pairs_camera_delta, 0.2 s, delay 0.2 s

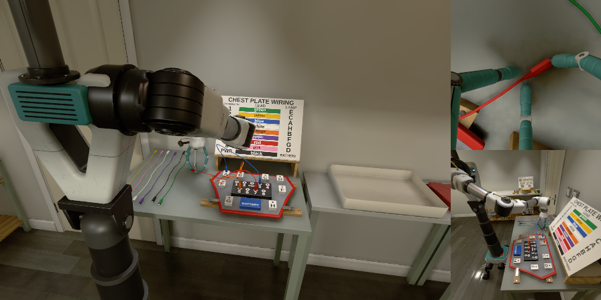R -145 106 1277, -4 88 48, 10 -47 88, 37, tips 0 -16 201, 37 21 200, -14 8 201. Base. Camera 1549, 2 -89 -46

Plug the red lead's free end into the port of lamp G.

position x=+0 y=+2 z=+1 rotation rx=+0.2 ry=-0.4 rz=-0.2 grip=-12 thumb thumb_x=+0 thumb_y=+9 thumb_z=-2 index index_x=+0 index_y=+1 index_z=+0 middle middle_x=+9 middle_y=-5 middle_z=-2 | base forward=+0 left=+0 turn_left=+0.0
